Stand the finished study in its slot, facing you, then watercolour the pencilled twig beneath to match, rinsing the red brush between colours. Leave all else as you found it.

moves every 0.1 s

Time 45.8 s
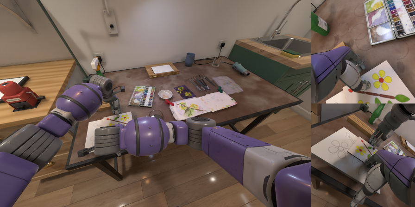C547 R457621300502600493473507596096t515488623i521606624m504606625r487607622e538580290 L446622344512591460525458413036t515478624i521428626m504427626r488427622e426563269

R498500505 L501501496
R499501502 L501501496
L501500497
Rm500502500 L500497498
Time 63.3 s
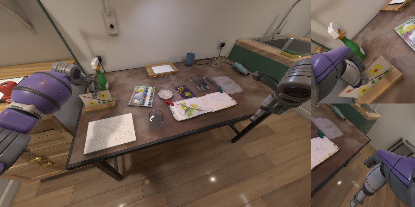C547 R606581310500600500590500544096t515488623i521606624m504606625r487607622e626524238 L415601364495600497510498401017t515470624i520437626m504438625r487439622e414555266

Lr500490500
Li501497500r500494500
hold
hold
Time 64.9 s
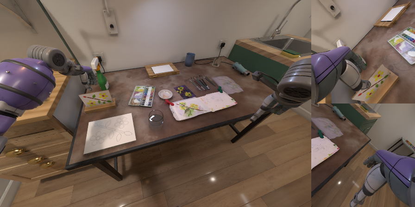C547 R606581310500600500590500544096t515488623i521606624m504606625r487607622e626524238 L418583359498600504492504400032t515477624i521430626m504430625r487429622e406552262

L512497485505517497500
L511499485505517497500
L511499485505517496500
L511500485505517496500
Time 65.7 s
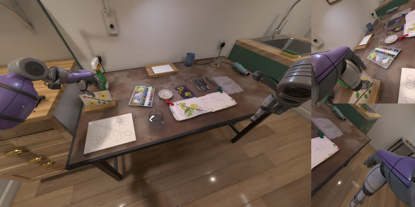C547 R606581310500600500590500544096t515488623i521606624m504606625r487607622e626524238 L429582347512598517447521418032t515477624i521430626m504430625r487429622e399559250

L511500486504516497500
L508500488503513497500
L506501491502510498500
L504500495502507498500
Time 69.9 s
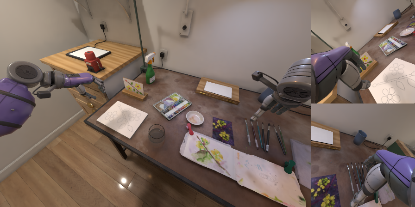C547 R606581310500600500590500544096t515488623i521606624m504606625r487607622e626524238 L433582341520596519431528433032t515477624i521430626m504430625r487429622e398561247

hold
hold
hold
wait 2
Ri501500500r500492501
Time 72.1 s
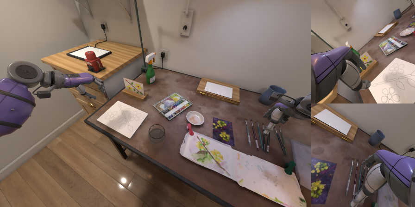C547 R617593306496599489568511573096t515488623i523606624m506606625r490540566e626519224 L433582341521596519431528433032t515477624i521430626m504430625r487429622e398561247

R522533496495480504500e500502499
R520537497496483503500
R516541498496486502500
R510537499498491501500
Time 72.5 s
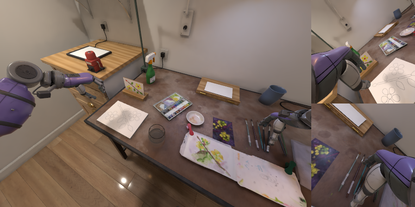C547 R626608304496598480545519587096t515488623i523606624m506606625r490540566e626520227 L433582341521596519431528433032t515477624i521430626m504430625r487429622e398561247

R505530499
R502519499500499500500
R500508500
hold
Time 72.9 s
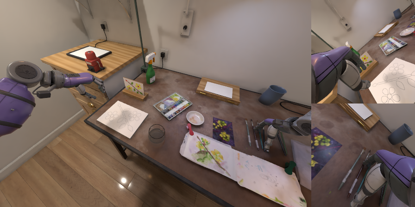C547 R628619304496598479540521589096t515488623i523606624m506606625r490540566e626522232 L433581341521596519431528433032t515477624i521430626m504430625r487429622e398561247

hold
R499500500
hold
R500502501
R499506501
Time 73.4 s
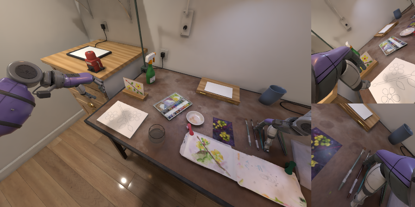C547 R628619304496598479540521589096t515488623i523606624m506606625r490540566e627522232 L433581341521596519431528433032t515477624i521430626m504430625r487429622e398561247

R499509501
R499508501500499499500
R501506501
R501504500500500500500
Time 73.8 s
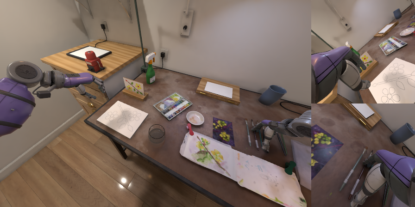C547 R627622304497598479539521590096t515488623i523606624m506606625r490540566e627523234 L433582341521596519431528433032t515477624i521430626m504430625r487429622e398561247

R502502503m501501500
R504502507
R506502515i500501500
R509502521
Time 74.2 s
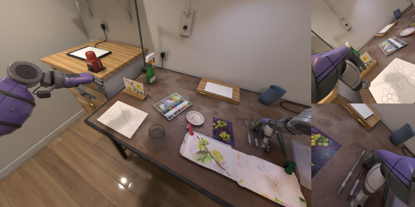C547 R629622307497598479539520590096t515488623i524605624m506604626r490540566e627524237 L433581341521596519431528433032t515477624i521430626m504430625r487429622e398561248

R512502527m501504500
R514502532
R515502536m501505499
R515502535m501506499
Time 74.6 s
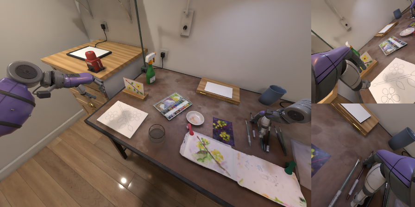C547 R635622320497598479539520590096t515488623i524606624m506604626r490540566e626527247 L433582341521596519431528433032t515477624i521430626m504430625r487429622e398561248

R513502532m501506499
R511502526i499501500m501507499
R508501519
R505501511
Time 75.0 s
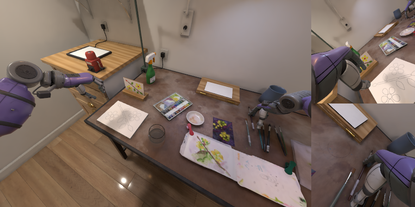C547 R639622331496598479539520590096t515488623i524606624m506607625r490540566e623531256 L433582341521596519431528433032t515477624i521430626m504430625r487429622e398561247

R502497505m500505500
R501492501i498500500
R500484499m500501500
R499476498i500499500m500497500
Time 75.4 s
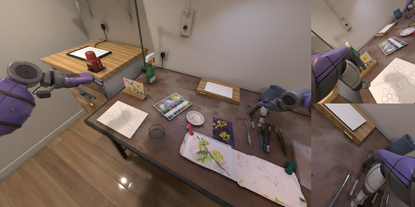C547 R640619332496598479539521590096t515488623i523607624m507611625r490540566e623530255 L433582341521596519431528433032t515477624i521430626m504430625r487429622e398561247

R498478497m500496500
R499489498i501500500m500496500
hold
hold
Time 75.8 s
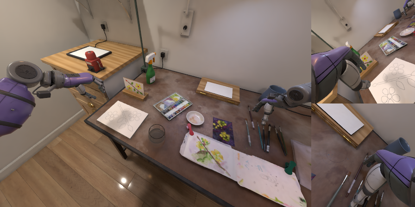C547 R640613331496598479539521590096t515488623i523606624m506606625r490540566e624529252 L433581341521596519431528433032t515477624i521430626m504430625r487429622e398561247

R500500500
hold
Rm500499501
Ri498500500m499484499
Ri495500500m498453485
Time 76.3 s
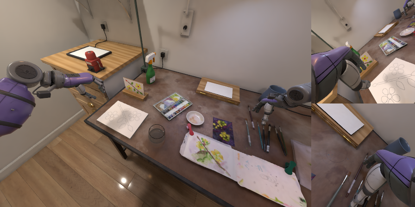C547 R639613331496598479539521590096t515488623i522606624m506594625r490540566e624529252 L433582341521596519431528433032t515477624i521430626m504430625r487429622e398561247

Ri493499500m499446465
Ri494499500m501461455
Rm502484466
hold
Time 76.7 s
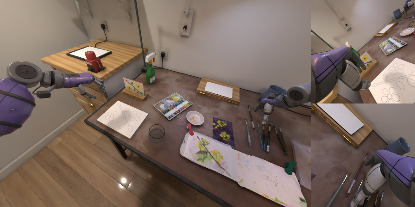C547 R640613331496598479539521590072t515488623i516605624m506545579r490540566e624529252 L433582341521596519431528433032t515477624i521430626m504430625r487429622e398561247

Rm500499495
hold
R500500501501503500500t500505501i500495501
R501501502501508499500t500511501i500489501
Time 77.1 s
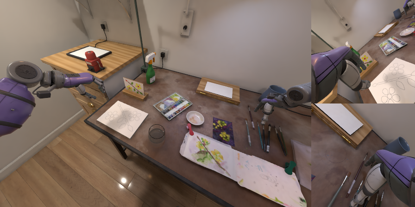C547 R640613332496598480542520588066t515491624i515601625m506544575r490540566e624529252 L433581341521596519431528433032t515477624i521430626m504430625r487429622e398561247

R502501502502513499500t500512501i500488501
R502502503503517499500t500511499i500487494
R502502504503520498500t500510494i500487487
R501502504503521498500t500512486i501488484
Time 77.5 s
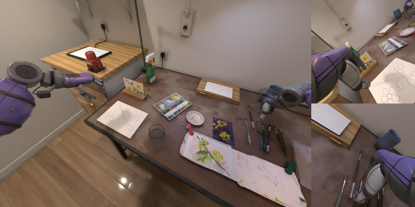C547 R640614333493599485564516575040t515507621i515582615m506544575r490540566e624529254 L433581341521596519431528433032t515477624i521430626m504430625r487429622e398561247

R502502504503522498500t501511484i501490489
R503502504503522498500t501509488i501490495
R502502504503522498500t501511495i501491499
R502502504503522498500t501510499i502489500
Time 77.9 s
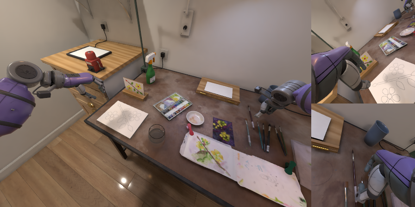C547 R641615335492599490582512556023t517519607i517571608m506544575r490540566e623530257 L433581341521596519431528433032t515477624i521430626m504430625r487429622e398561247

R502502504504522498500t501511500i501495500
R502502505504522498500i500495500
R502502505503522499500i500497500
R502502504503522499500t500499499i500497499
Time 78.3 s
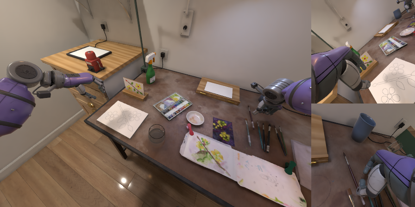C547 R642616337492600499597508523008t518530607i518563608m506544574r490540566e621533262 L433581341521596519431528433032t515477624i521430626m504430625r487429622e398561247

R502502504503522498500t500503497i502490496m500500498r500500498e493504516
R502502504503522498500t500501500i500499500m501500500r500500499e491503518
R501501505503522498500t500503499i500497499m501500500
R502503504503522498500t500501501i499504502m500500501r500500501
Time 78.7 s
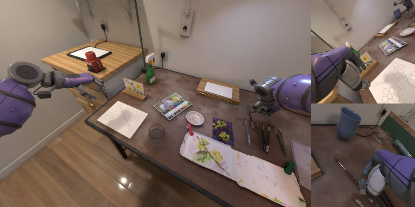C547 R643617339495600505600505495005t518532606i518559607m507543574r490540565e617535269 L433582341520596519431528433032t515477624i521430626m504430625r487429622e398561247

R502503504503520498500
R502502504503519498500
R501501504502517499500
R501501503502514499500
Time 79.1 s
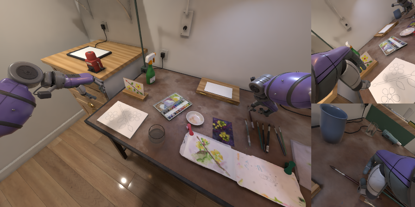C547 R644618341500599510594504465005t518533606i518562608m506543574r490540566e613538276 L433582341521596519431528433032t515477624i521430626m504430625r487429622e398561247

R501504502501509499500
R500508501501504499500
R500511500
R500514500500500500500
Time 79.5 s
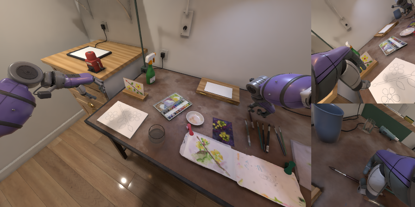C547 R644621341501599511591503460005t518533606i518562608m506543574r490540566e611540278 L433582341521596519431528433032t515477624i521430626m504430625r487429622e398561247

R500514500
R500513500
R500510500
R500508500
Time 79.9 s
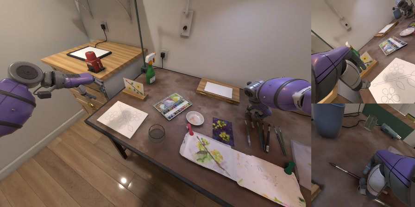C547 R644626341501599511591503459005t518533606i518562608m506543574r490540566e609543280 L433582341521596519431528433032t515477624i521430626m504430625r487429622e398561247

R500504500e498499504
R500502500
hold
hold
hold
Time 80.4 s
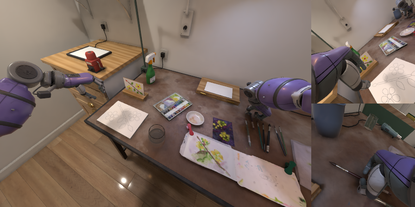C547 R644627341501599511591503459005t518533606i518562608m506543574r490540566e608542281 L433582341521596519431528433032t515477624i521430626m504430625r487429622e398561247

hold
hold
R501500500
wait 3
R498503500
